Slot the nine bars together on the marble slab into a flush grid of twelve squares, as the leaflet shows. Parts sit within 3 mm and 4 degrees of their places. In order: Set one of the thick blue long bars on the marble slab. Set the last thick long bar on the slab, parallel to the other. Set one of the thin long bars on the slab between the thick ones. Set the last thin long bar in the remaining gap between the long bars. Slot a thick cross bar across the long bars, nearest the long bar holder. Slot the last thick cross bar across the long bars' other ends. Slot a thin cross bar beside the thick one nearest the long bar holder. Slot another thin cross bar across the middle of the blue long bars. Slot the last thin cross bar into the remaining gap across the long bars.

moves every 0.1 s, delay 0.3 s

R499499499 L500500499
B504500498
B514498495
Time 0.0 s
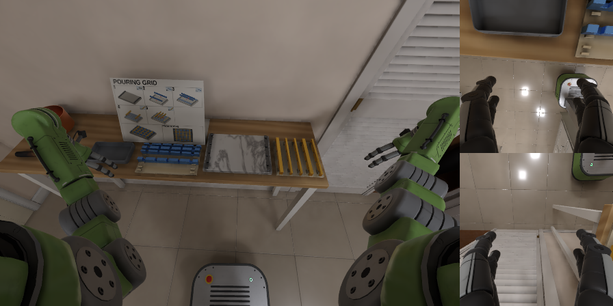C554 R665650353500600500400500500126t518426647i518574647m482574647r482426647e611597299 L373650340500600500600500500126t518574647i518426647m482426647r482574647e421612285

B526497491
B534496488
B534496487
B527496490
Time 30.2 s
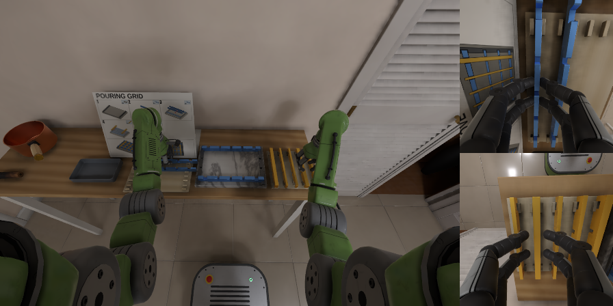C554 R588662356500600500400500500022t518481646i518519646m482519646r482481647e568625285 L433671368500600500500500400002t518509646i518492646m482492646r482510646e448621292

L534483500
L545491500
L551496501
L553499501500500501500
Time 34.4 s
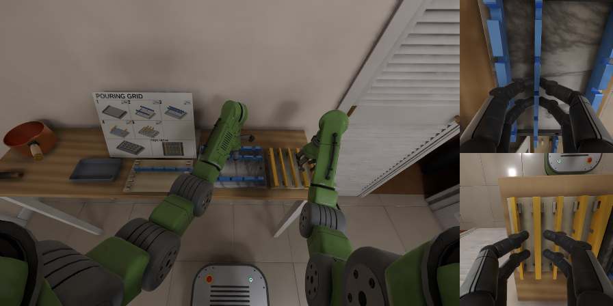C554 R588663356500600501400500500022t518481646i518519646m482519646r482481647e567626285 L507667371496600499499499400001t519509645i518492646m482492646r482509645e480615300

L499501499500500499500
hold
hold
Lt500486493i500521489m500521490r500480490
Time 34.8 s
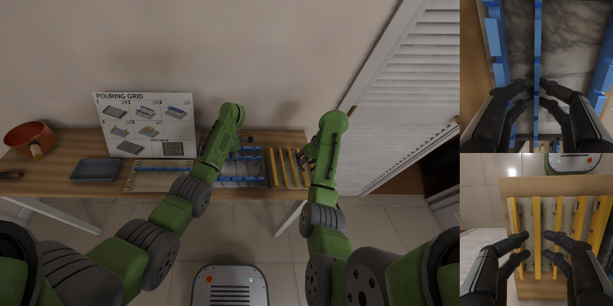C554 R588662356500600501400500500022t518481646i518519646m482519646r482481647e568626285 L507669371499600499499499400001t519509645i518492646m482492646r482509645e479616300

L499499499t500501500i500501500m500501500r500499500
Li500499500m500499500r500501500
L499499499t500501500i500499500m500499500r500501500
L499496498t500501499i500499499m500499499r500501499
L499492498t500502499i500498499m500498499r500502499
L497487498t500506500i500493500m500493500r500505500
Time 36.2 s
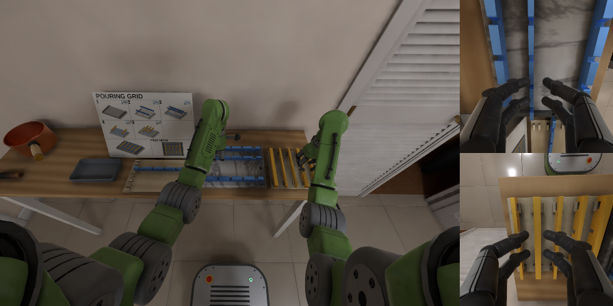C554 R588663356500600501400500500022t518481646i518519646m482519646r482481647e567626285 L490663368500600500499500400019t519517646i518482646m482482646r482517646e472618296

L446500490
L446500490500499500500
L446500490
L446501489
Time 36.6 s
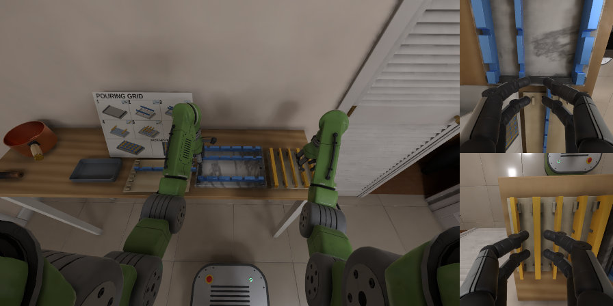C554 R588662356500600501400500500022t518481646i518519646m482519646r482481647e568626285 L467663364501600500498500400019t519517646i518482646m482482646r482517646e462621290

L448501490
L456502491
L467504493
L481505495
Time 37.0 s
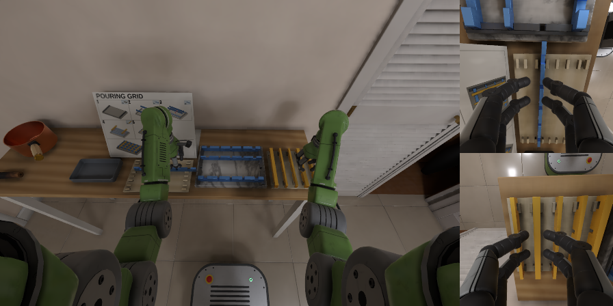C554 R588662356500600501400500500022t518481646i518519646m482519646r482481647e568626285 L444663359501600501499501400019t519517646i518482646m482482646r482517646e453623285

L493504498
L499502499
hold
hold
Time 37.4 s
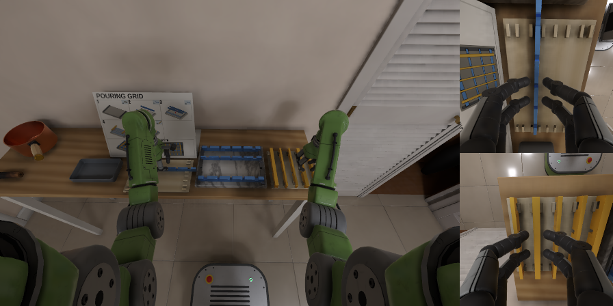C554 R588662356500600501400500500022t518481646i518519646m482519646r482481647e568626285 L432665357501600500499500400019t519517646i518482646m482482646r482517646e448623284

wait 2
L501500499
hold
L501499499
hold
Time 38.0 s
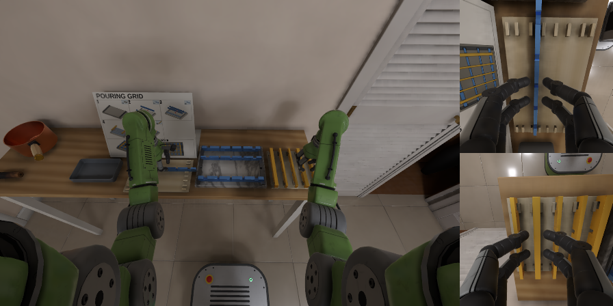C554 R588662356500600501400500500022t518481646i518519646m482519646r482481647e568626285 L432666357500600500499500400019t519517646i518482646m482482646r482517646e448623284

hold
L500502499
L500505499
L500509499
L500513499t500498500i500502500m500502500r500498500
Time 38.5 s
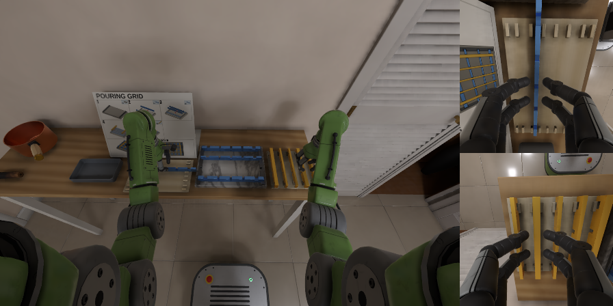C554 R588662356500600501400500500022t518481646i518519646m482519646r482481647e568626285 L432666357500600500499500400019t519517646i518482646m482482646r482517646e448624284

L500511499t500496500i500505500m500504500r500495500
L500507498500500501500t500496500
Lt500496500i500505500m500504500r500495500
L500500499t500496500i500505500m500504500r500495500
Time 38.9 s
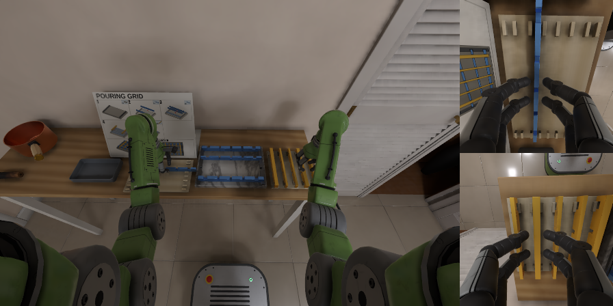C554 R588662356500600501400500500022t518481646i518519646m482519646r482481647e568626285 L433670357500600500499500400018t519517646i518482646m482483646r482517646e448625284

Lt500496500i500505500m500504500r500495500
Lt500496500i500505500m500504500r500495500
Lt500501500i500500499m500504500r500500499
Lt500490496i500516493m500514494r500485493
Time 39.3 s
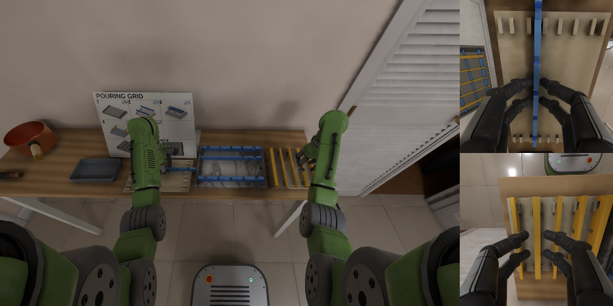C554 R588662356500600501400500500022t518481646i518519646m482519646r482481647e568626285 L433672357500600500499500400007t519511646i518488647m482487646r482511647e449626283

L500499499t500480489i500530483m500528484r500471483
L500496499t500472482i500539473m500537474r500461472
L500490499t500473483i500537474m500536475r500462473
L502481499r500463474
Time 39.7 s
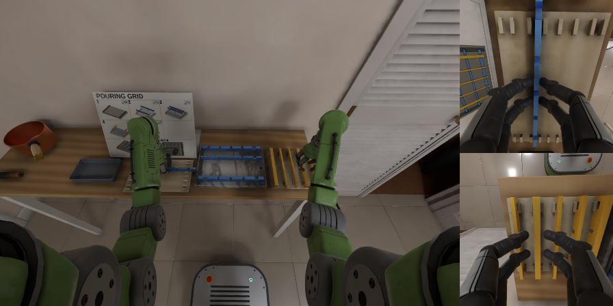C554 R588662356500600501400500500022t518481646i518519646m482519646r482481647e568626285 L432672357500600500499500400004t519510647i518490646m482490647r482510647e449626283

L506474498r500463475
L520476498
L534483499
L545491500e517494501
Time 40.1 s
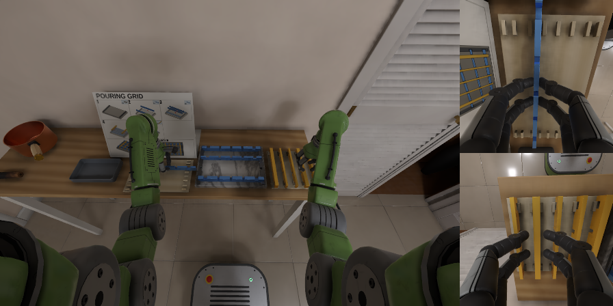C554 R588662356500600501400500500022t518481646i518519646m482519646r482481647e568626285 L433668357500600500499500400001t519508645i518491646m482491646r482508646e449625283

Re500500501 L551497499500499501500e519495499
L553499499
L552500499
L552499499500500500500
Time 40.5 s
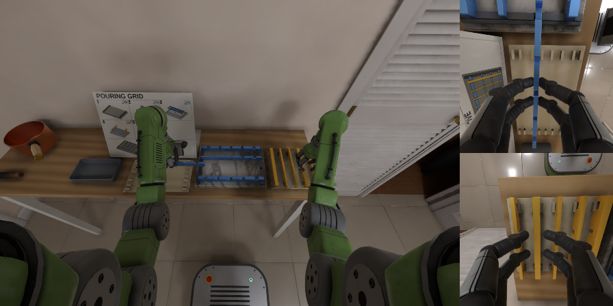C554 R588663356500600500400500500022t518481646i518519646m482519646r482481647e568626285 L446661357499600500499500400001t519508645i518491646m482491646r482508646e453622284

L552499499
L552498499500500500500
L552498499
L552499499500501500500
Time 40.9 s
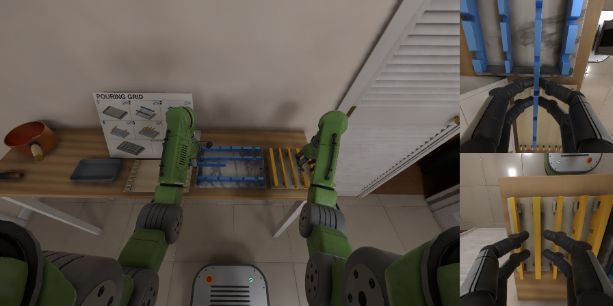C554 R588663356500600501400500500022t518481646i518519646m482519646r482481647e568626285 L469661357497600500500500400001t519508645i518491646m482491646r482508646e462622284

L550500499
L542502499501500500500
L531504499
L517504499
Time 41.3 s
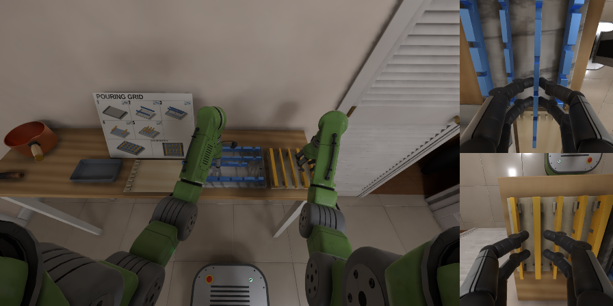C554 R588663356500600501400500500022t518481646i518519646m482519646r482481647e568626285 L492661358496600500500500400001t519508645i518491646m482491646r482508646e471621287

L505503499
hold
L498500498
hold
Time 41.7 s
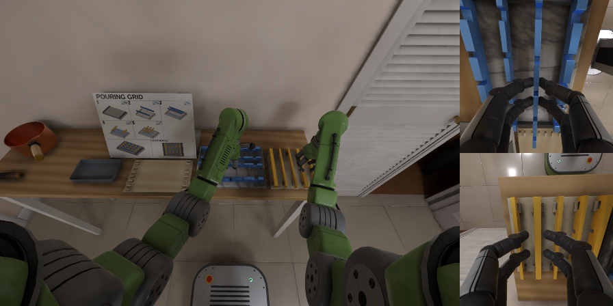C554 R588663356500600501400500500022t518481646i518519646m482519646r482481647e567626285 L505663358496600500500500400001t519508645i518491646m482491646r482508646e478621290

hold
hold
hold
L498499499
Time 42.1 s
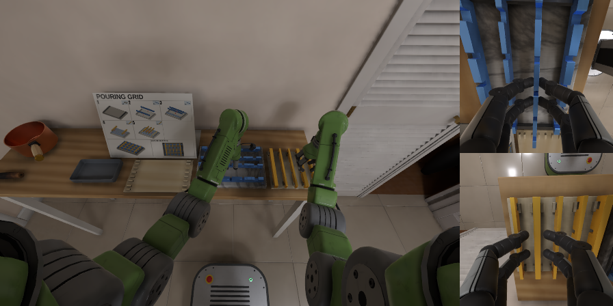C554 R588663356500600501400500500022t518481646i518519646m482519646r482481647e567626285 L506664358496600500500500400001t519508645i518491646m482491646r482508646e478622289

hold
L498499499
hold
hold
hold
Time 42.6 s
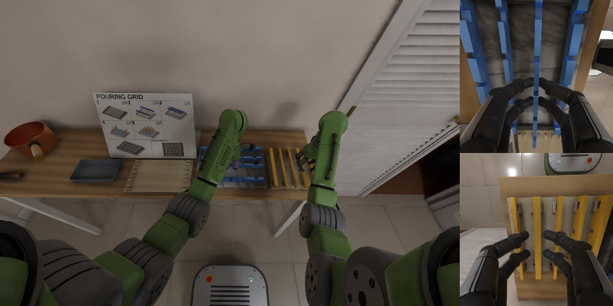C554 R588663356500600501400500500022t518481646i518519646m482519646r482481647e567626285 L506664358496600500500500400001t519508645i518491646m482491646r482508646e478622289

hold
L499501498
L499504498m500536474r500464476
L499506498
L499506499500500500500
L499505499
L500502499
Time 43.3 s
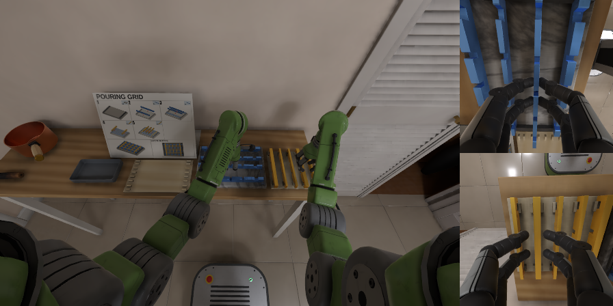C554 R588663356500600501400500500022t518481646i518519646m482519646r482481647e567626285 L506666357496600500500500400001t519508645i518491646m482491645r482508646e477623289

L501501498
L501501498
L500502499500500499500
L499503499500500498500
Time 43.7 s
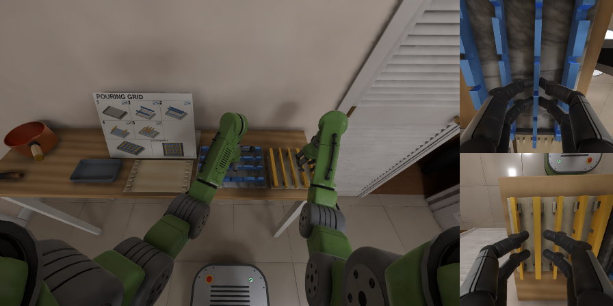C554 R588663356500600501400500500022t518481646i518519646m482519646r482481647e567626285 L506668357496600500500500400001t519508645i518491646m482491645r482508646e477624289

L498503499501500497500
L498503499
L499501499500500499500
hold
